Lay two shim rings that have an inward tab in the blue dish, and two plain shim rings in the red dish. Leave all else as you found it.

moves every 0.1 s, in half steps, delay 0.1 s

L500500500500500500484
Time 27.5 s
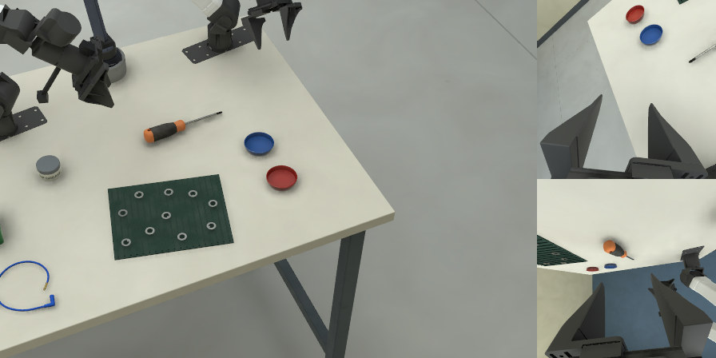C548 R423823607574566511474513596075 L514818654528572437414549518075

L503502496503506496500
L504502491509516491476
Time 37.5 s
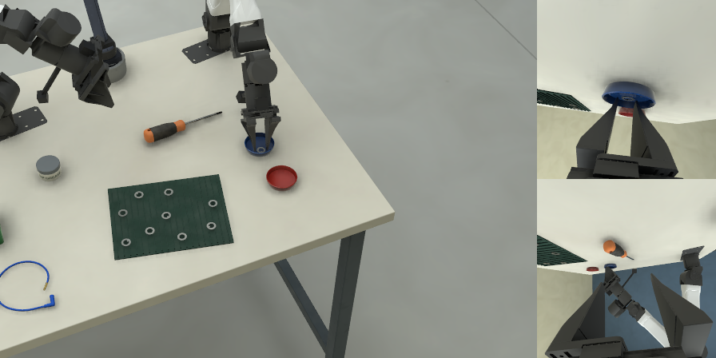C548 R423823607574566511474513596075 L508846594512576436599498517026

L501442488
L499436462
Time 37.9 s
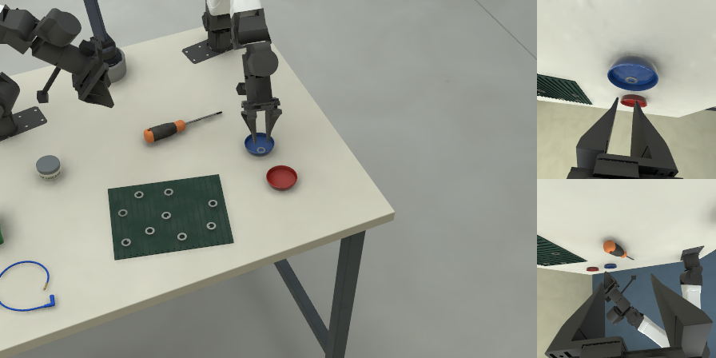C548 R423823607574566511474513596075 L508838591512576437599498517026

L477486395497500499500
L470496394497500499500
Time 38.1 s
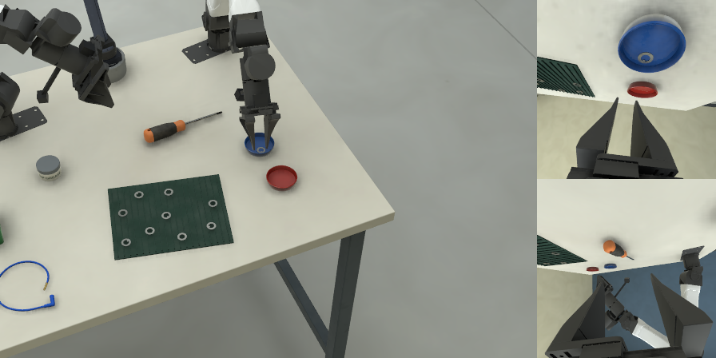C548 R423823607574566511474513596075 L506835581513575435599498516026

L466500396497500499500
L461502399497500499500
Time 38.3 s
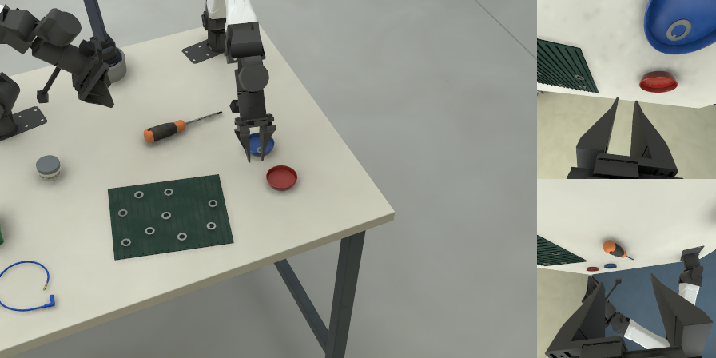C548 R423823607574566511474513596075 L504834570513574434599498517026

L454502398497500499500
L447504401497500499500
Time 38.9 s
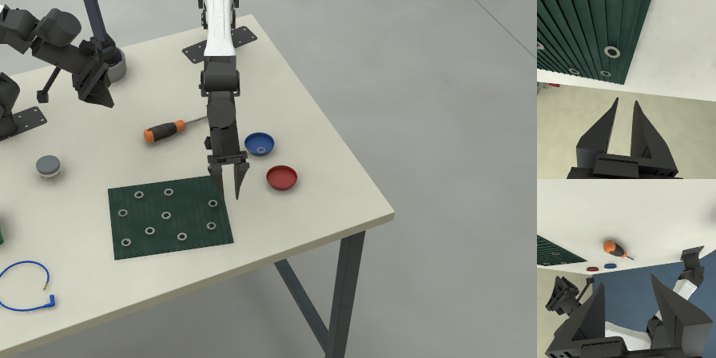C548 R423823607574566511474513596075 L490834543513570430599498517026

L463538472500500500500
L477540487
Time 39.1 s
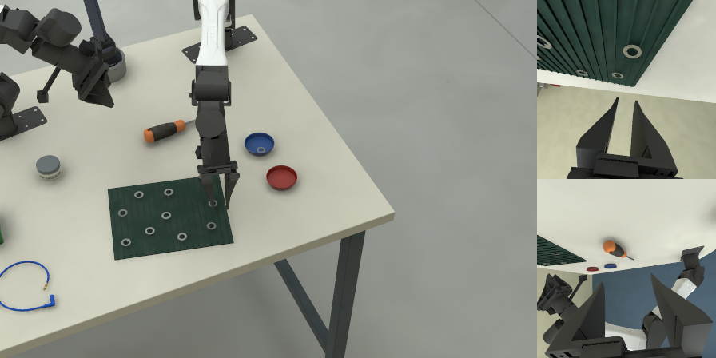C548 R423823607574566511474513596075 L485837538513570430599498516026

L485534492
L488526495
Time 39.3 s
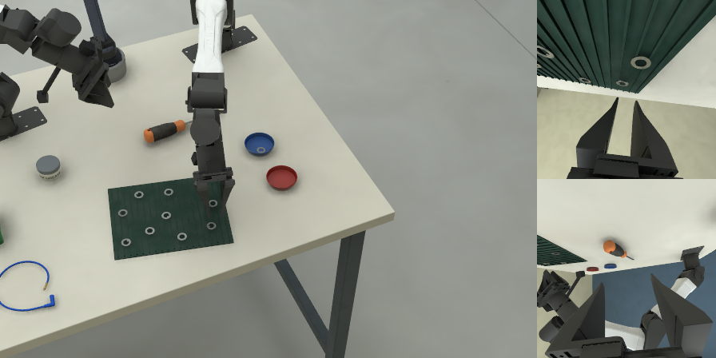C548 R423823607574566511474513596075 L483840538513570430599498516026

L490524498
L493520499
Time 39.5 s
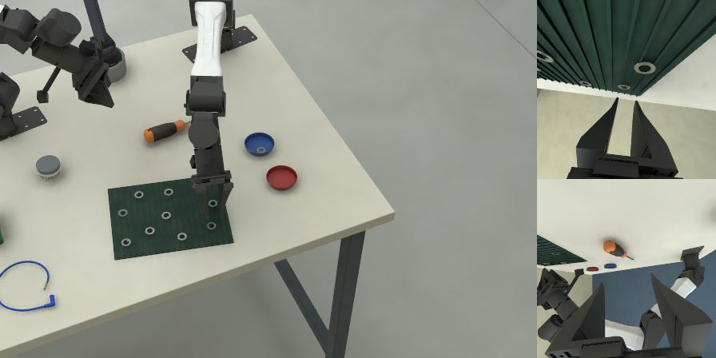C548 R423823607574566511474513596075 L483841537513570430599498516026

L496518500
hold
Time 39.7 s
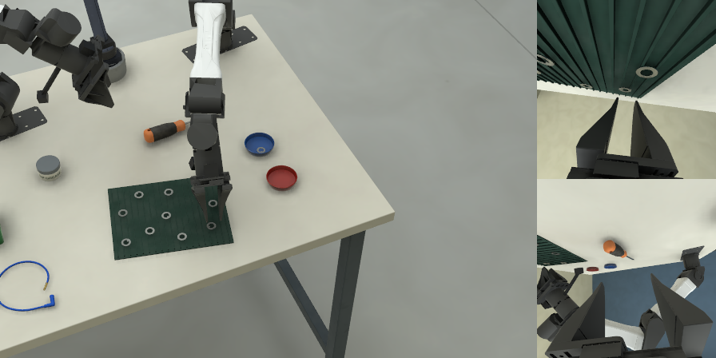C548 R423823607574566511474513596075 L482842537513570430599498516026

hold
hold
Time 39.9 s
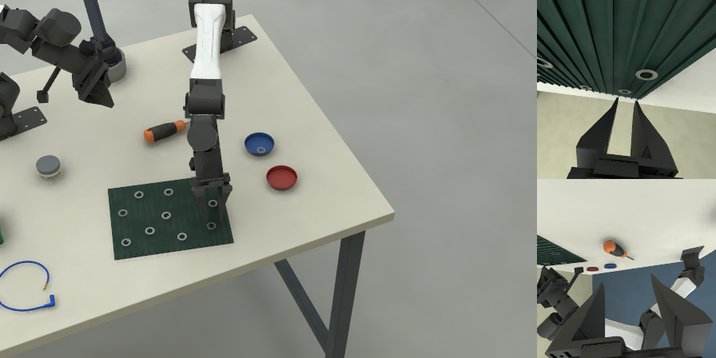C548 R423823607574566511474513596075 L482843537513570430599498516026

hold
L493514499
L487518497
L490524498
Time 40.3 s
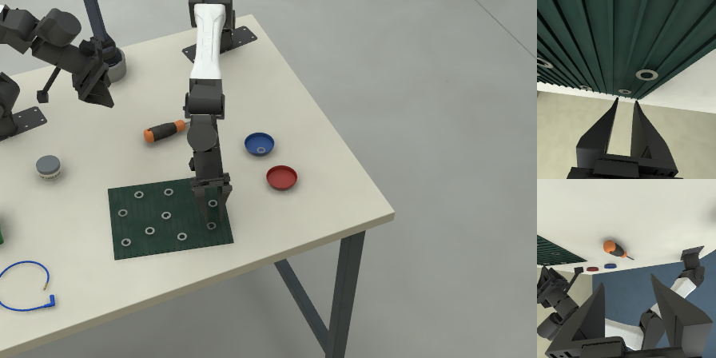C548 R423823607574566511474513596075 L482843537513570430599498516026

L496526500
L498524501
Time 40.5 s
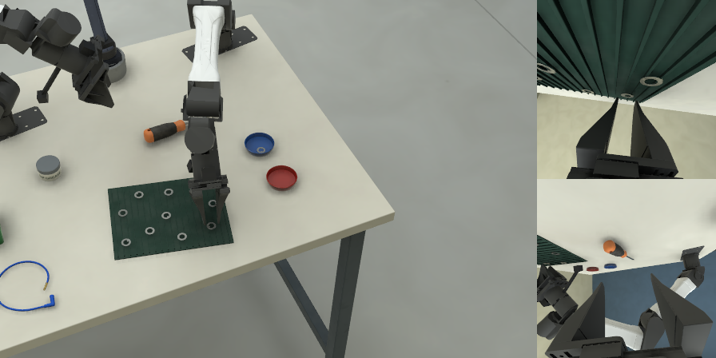C548 R423823607574566511474513596075 L481845537513570430599498516026

L497520499
hold
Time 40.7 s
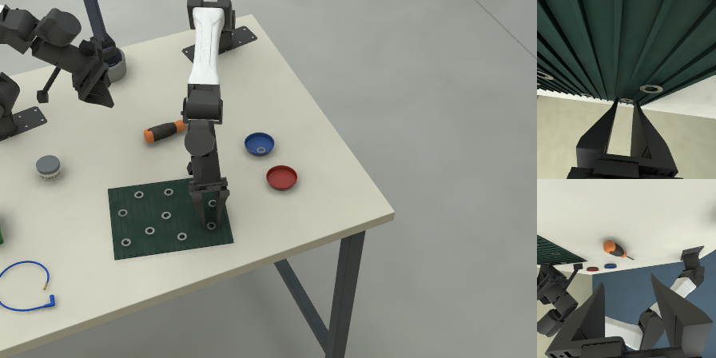C548 R423823607574566511474513596075 L481846537513570430599498516026

L500516500500500500497
hold
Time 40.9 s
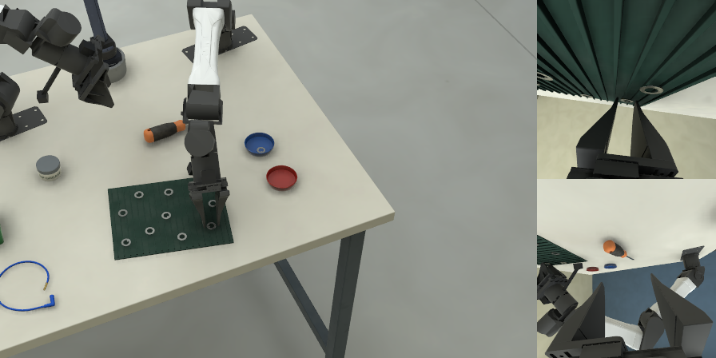C548 R423823607574566511474513596075 L481846537513570430599498516026

L494518501503500501497
hold
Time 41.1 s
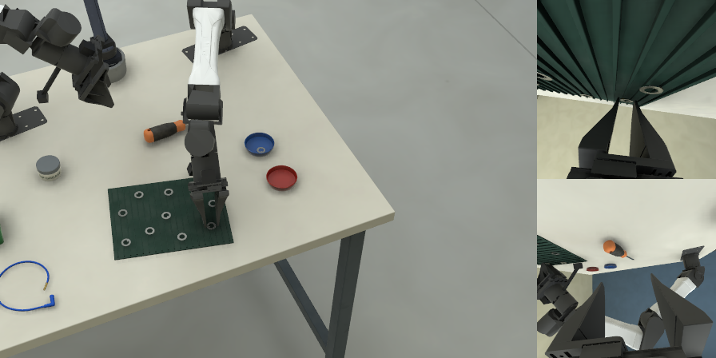C548 R423823607574566511474513596075 L481846536513570429599498516023

L496516500502500499497
hold
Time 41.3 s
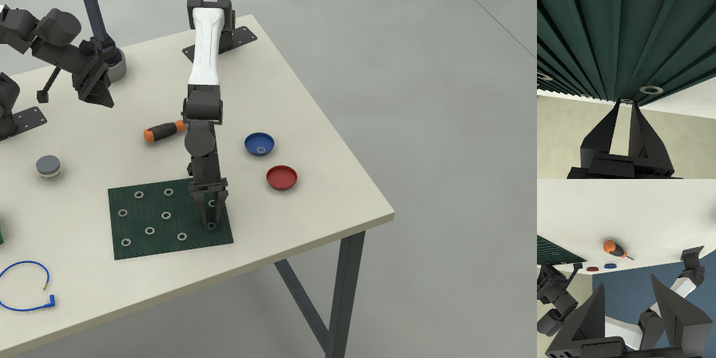C548 R423823607574566511474513596075 L481846536513570430599498516020

hold
hold
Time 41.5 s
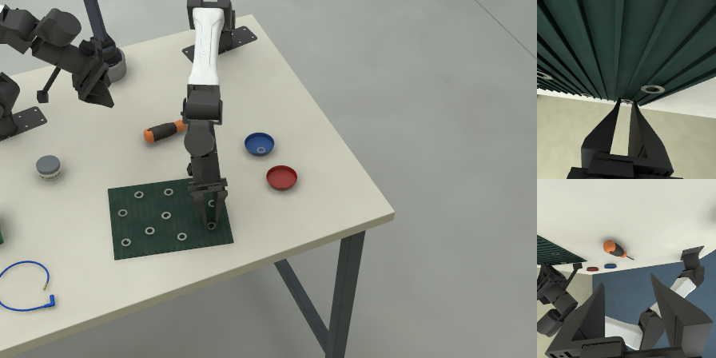C548 R423823607574566511474513596075 L481846536513569429599498516019

L499506503
L500488504503500501496
L505470513503500501509
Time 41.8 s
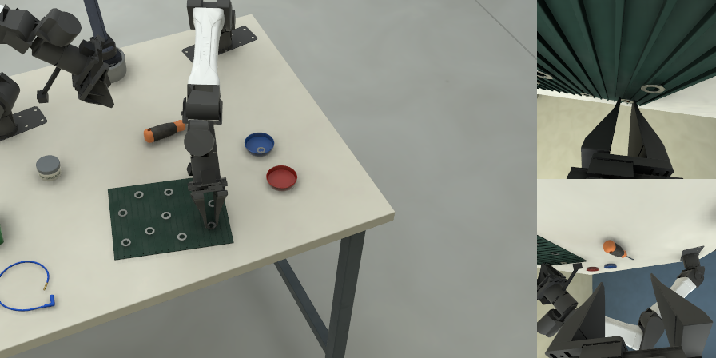C548 R423823607574566511474513596075 L482845536513570429599498516019

L515454524503500501500
L538448548503500501500
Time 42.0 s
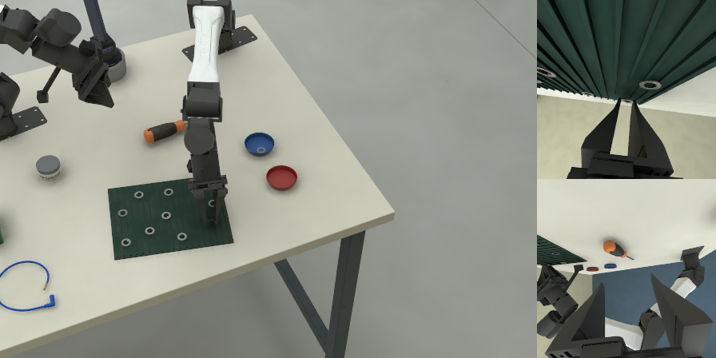C548 R423823607574566511474513596075 L482844538513571431599498516019

L559452571
L570466592502498499500
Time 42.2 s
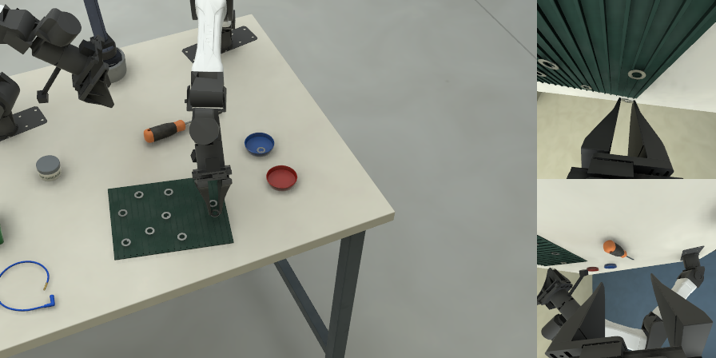C548 R423823607574566511474513596075 L485840543513572432599498516019

L566480601502498499500
L553492608504500500500
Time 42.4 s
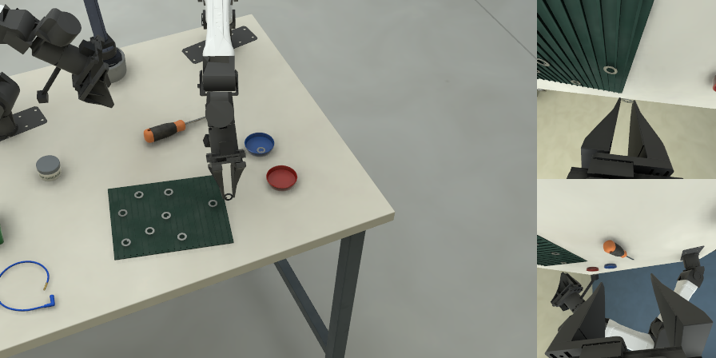C548 R423823607574566511474513596075 L493837552514572432598497517019

L545498614505502502500
L539498615505502502500
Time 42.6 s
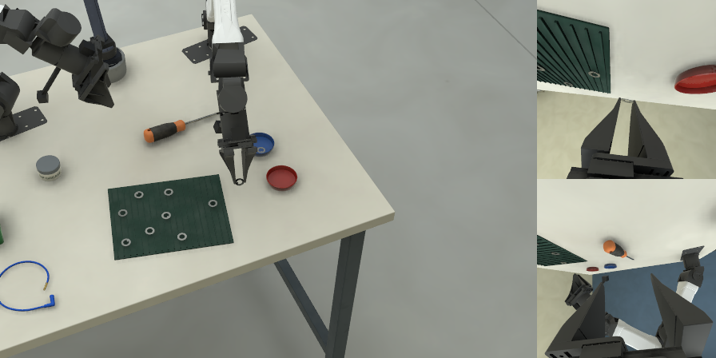C548 R423823607574566511474513596075 L497836562514573433598497517019

L533498616
L526498615503500501500
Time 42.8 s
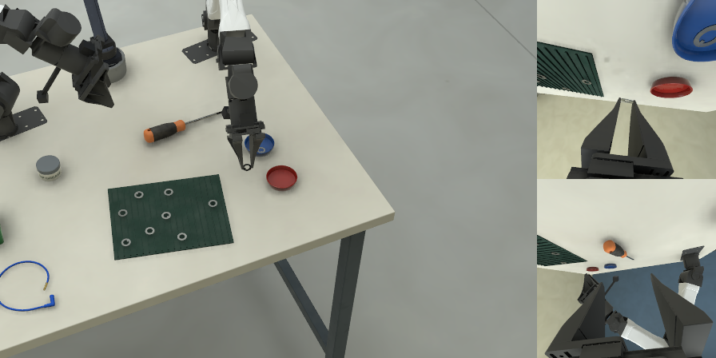C548 R423823607574566511474513596075 L501836573513574434599498517019

L521500615
L517506604503500501500
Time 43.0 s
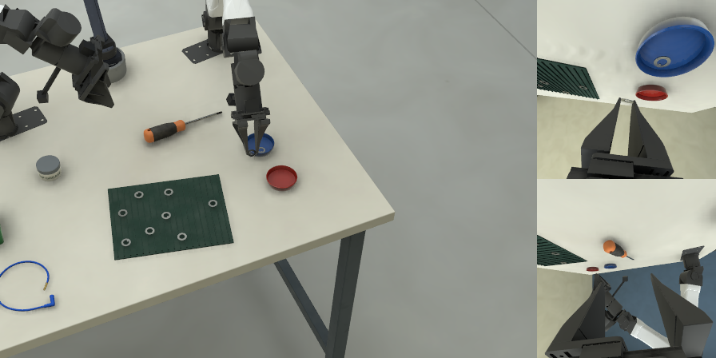C548 R423823607574566511474513596075 L503836584513575435598498517019

L512512588
L507520562
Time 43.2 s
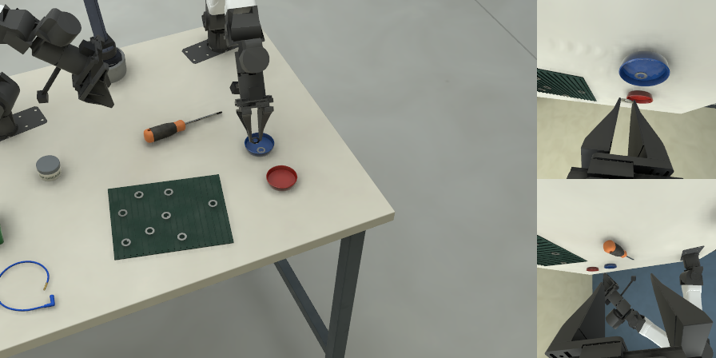C548 R423823607574566511474513596075 L505837593513575436598498517019

L504524538
L505518518
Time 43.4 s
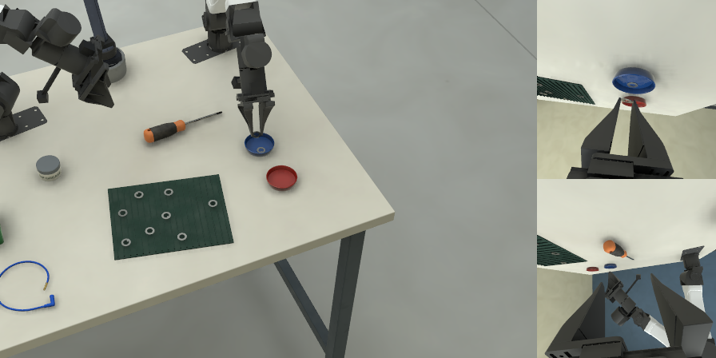C548 R423823607574566511474513596075 L506839598513576436598498517019

L504510507
hold
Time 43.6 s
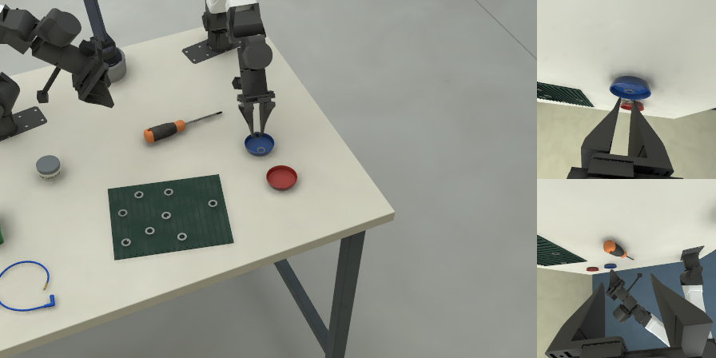C548 R423823607574566511474513596075 L506841600513576436598498517019

L501500502
hold
hold
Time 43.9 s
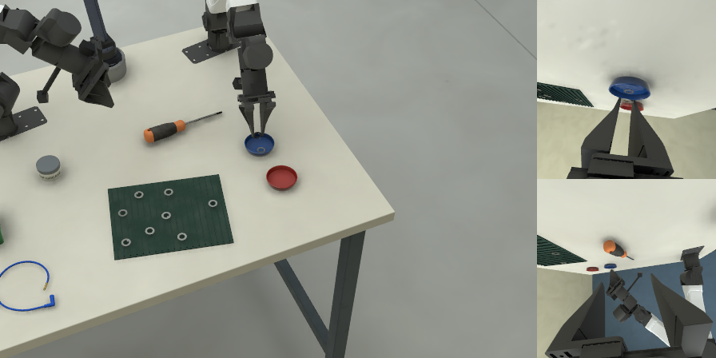C548 R423823607574566511474513596075 L506841600513576436598498517019

hold
L504508503
L505518504
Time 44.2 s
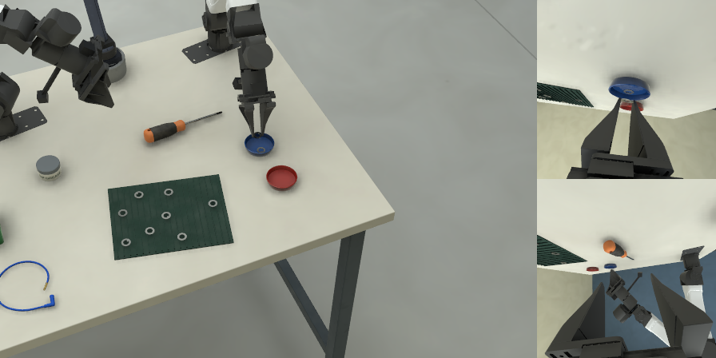C548 R423823607574566511474513596075 L506841600513576436598498517019

L505526504
L503528501
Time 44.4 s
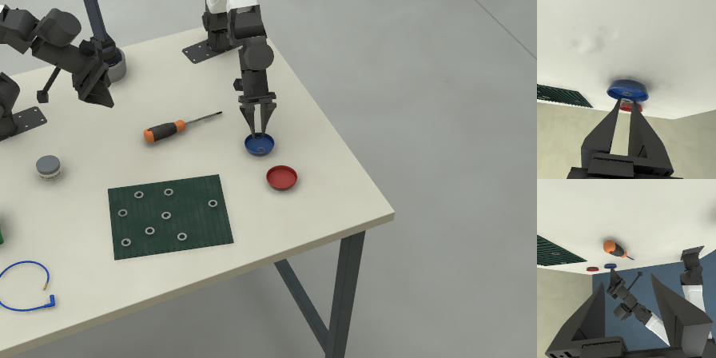C548 R423823607574566511474513596075 L507843601513575436598498517019

L501526502
L501520502
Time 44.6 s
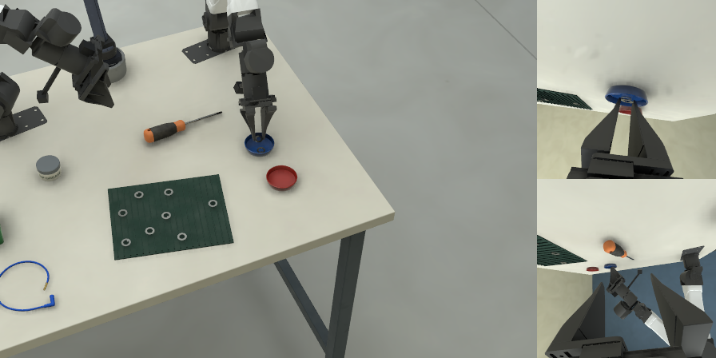C548 R423823607574566511474513596075 L507845600513575435598498517019

hold
hold
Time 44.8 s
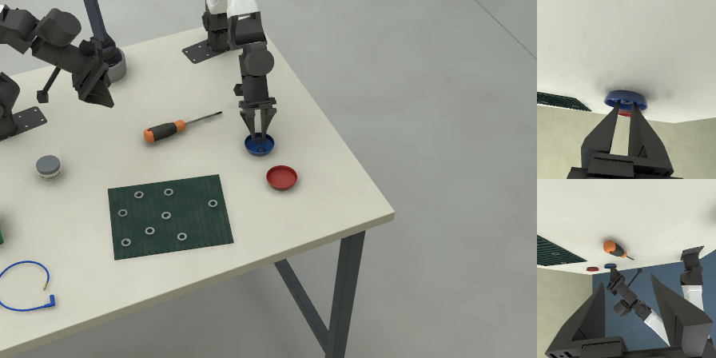C548 R423823607574566511474513596075 L507847601513575436598498517019

hold
L501504502501502502510
L501504502501502502507
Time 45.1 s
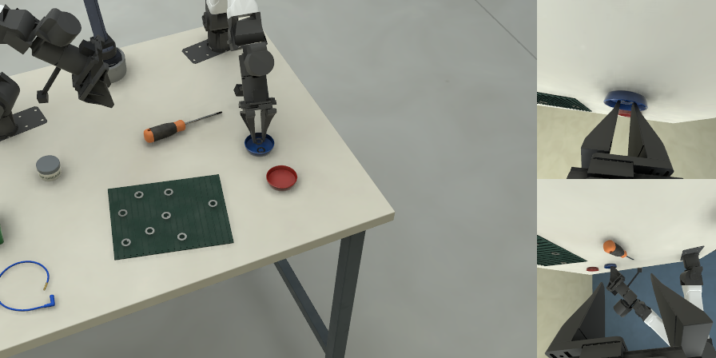C548 R423823607574566511474513596075 L507847600513575435598498517019

hold
hold
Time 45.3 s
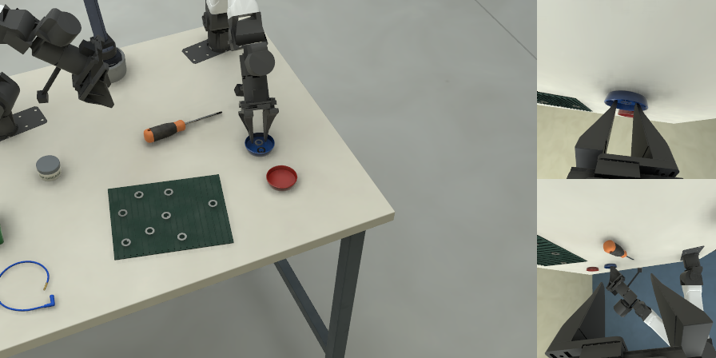C548 R423823607574566511474513596075 L507847600512575435599498517026

L501502502
L501492502
L500476500
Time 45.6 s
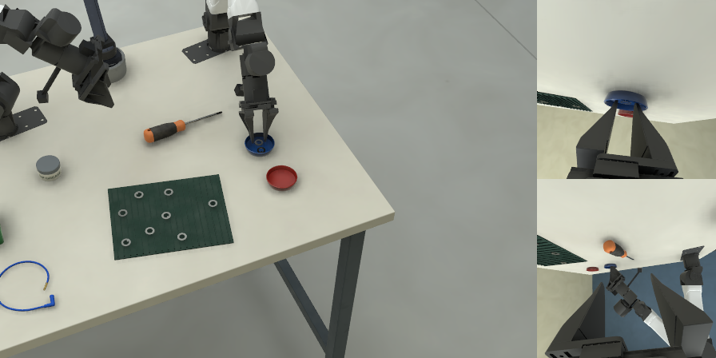C548 R423823607574566511474513596075 L507847600512575435599498517026

L501452493
L502436479
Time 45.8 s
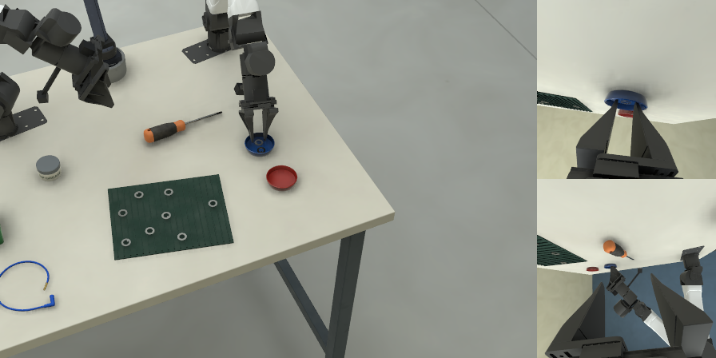C548 R423823607574566511474513596075 L506846601512576436599498516026

L495440446496500497500
L483458414
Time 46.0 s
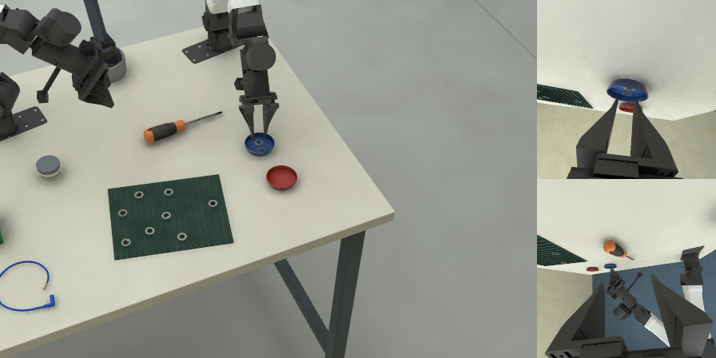C548 R423823607574566511474513596075 L507840599512576436599498516026

L468478395497500499500
L460492392498500501500
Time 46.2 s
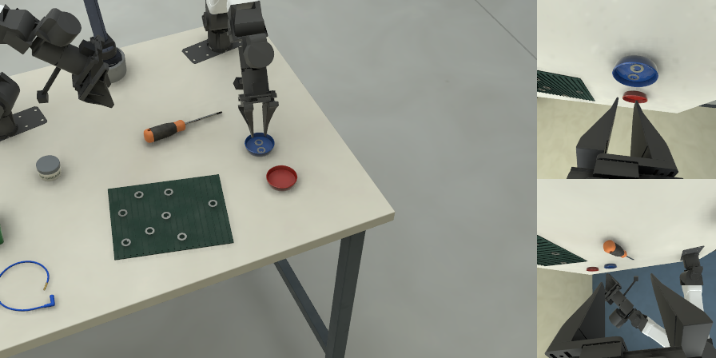C548 R423823607574566511474513596075 L506835592513575435599497517026

L455500395498500501500
L449502398497500499500
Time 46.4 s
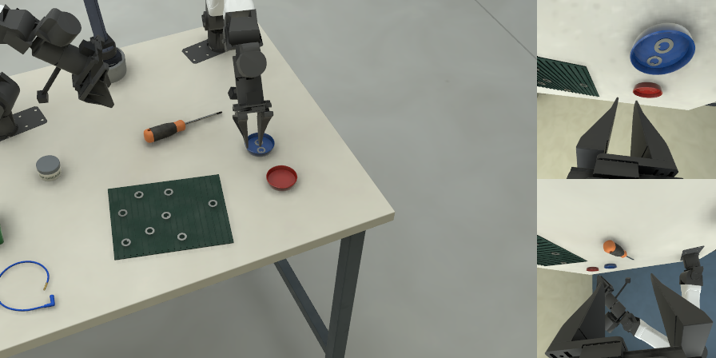C548 R423823607574566511474513596075 L502834581513574434599498517026

L443504403497500499500
L437506409497500499500
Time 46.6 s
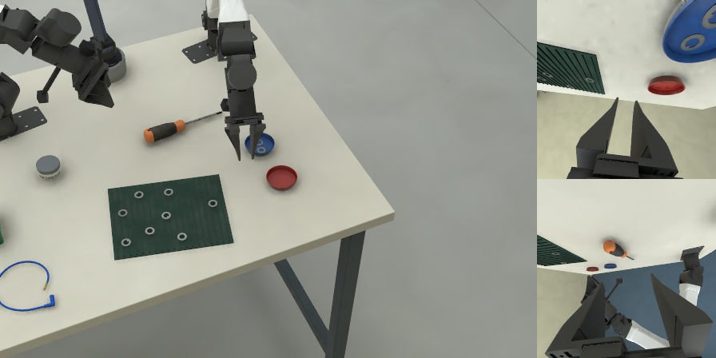C548 R423823607574566511474513596075 L498834571513573433599498517026

L438514419498500501500
L443522433498500501500
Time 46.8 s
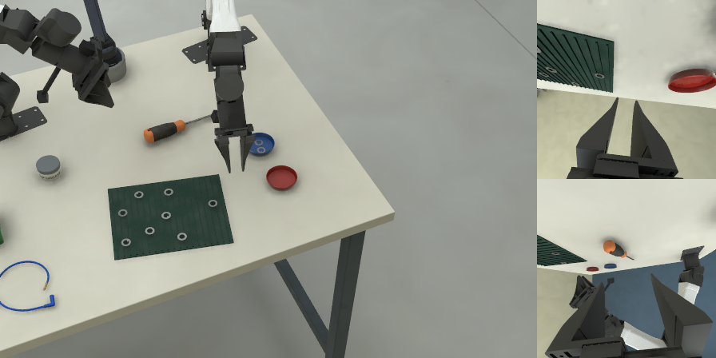C548 R423823607574566511474513596075 L492834562513572432599498517026

L457532459
L469540480
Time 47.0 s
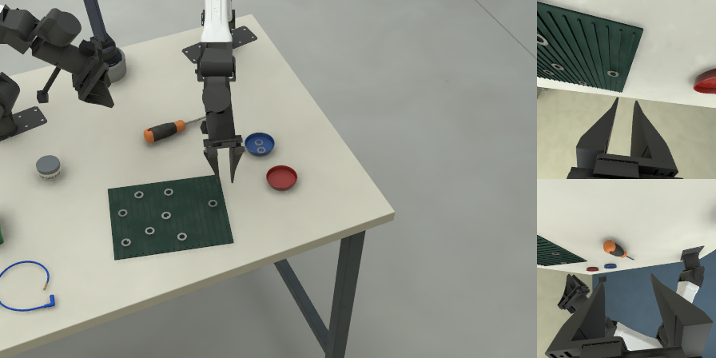C548 R423823607574566511474513596075 L487835556513572431599498517026

L482538491
L487530493
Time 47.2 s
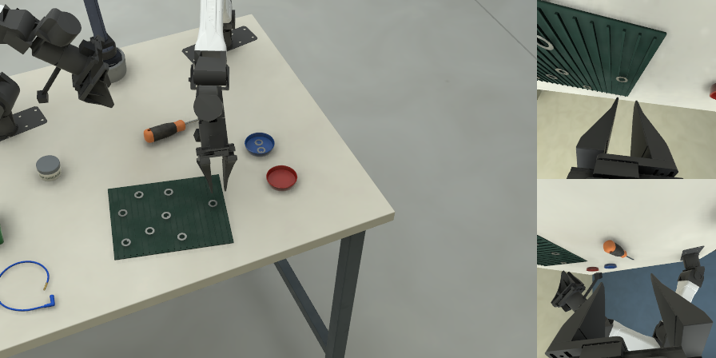C548 R423823607574566511474513596075 L484839553513572432599498516026

L492524497
L493520499
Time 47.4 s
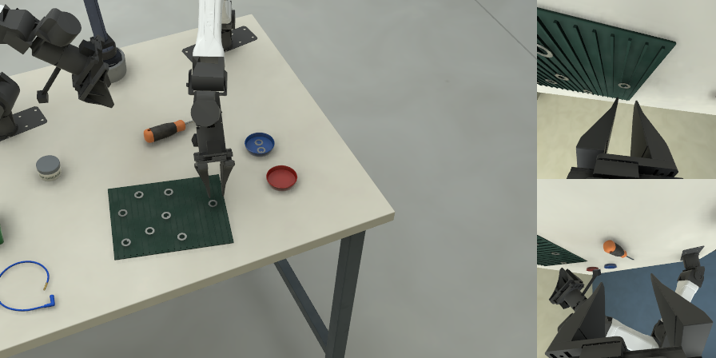C548 R423823607574566511474513596075 L483841553513571431599498517026

L494518501
hold
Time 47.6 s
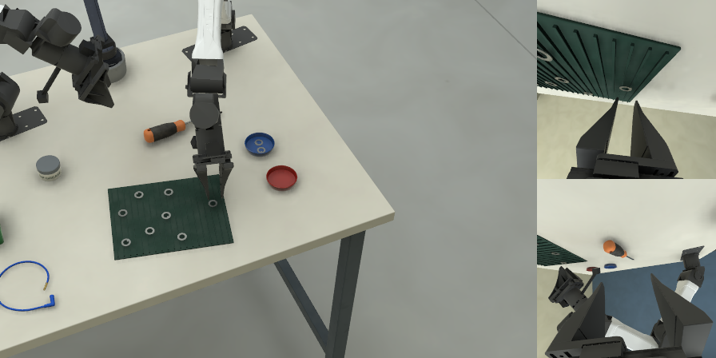C548 R423823607574566511474513596075 L482842552513571431599498516026

hold
hold
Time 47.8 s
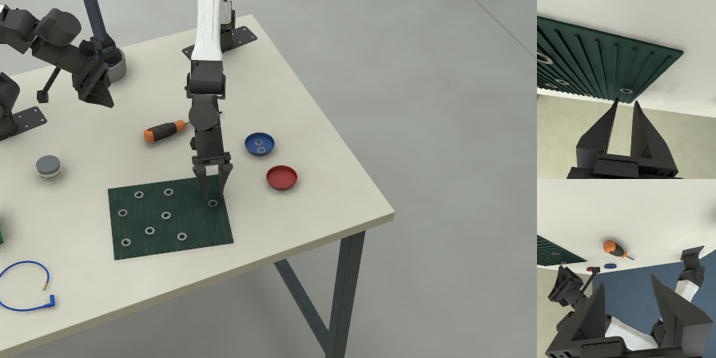C548 R423823607574566511474513596075 L482843552513571431599498516026

hold
L495514503
L492518502
L492526502
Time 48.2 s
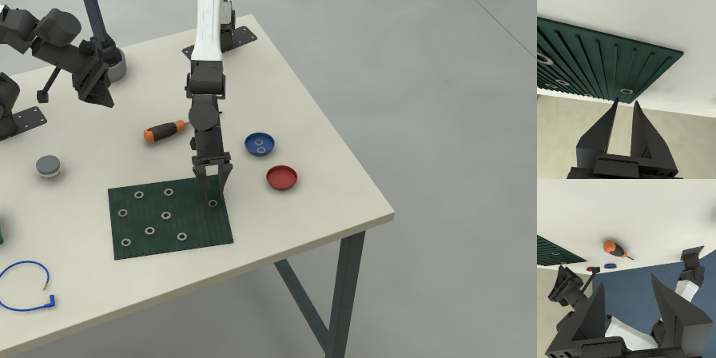C548 R423823607574566511474513596075 L482843552513571431599498516026

L496528502
L499526503
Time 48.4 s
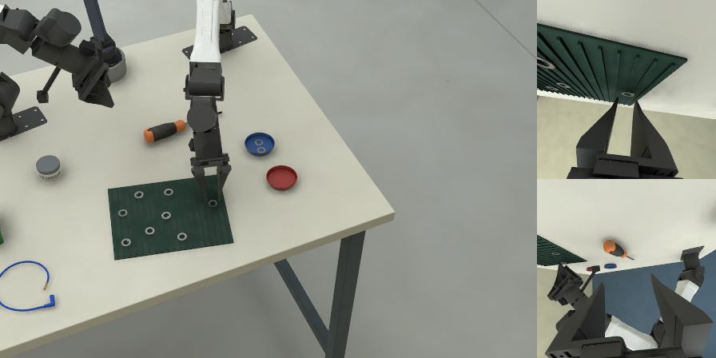C548 R423823607574566511474513596075 L481845552513571431599498516026

L498520501500498500500
L498516501
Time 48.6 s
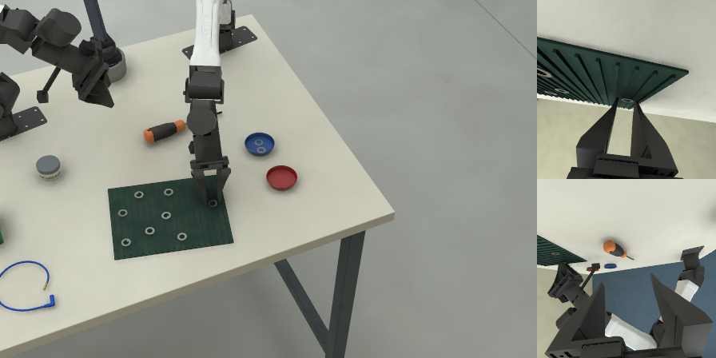C548 R423823607574566511474513596075 L481847553513572431599498516026

hold
L498516501500500500497
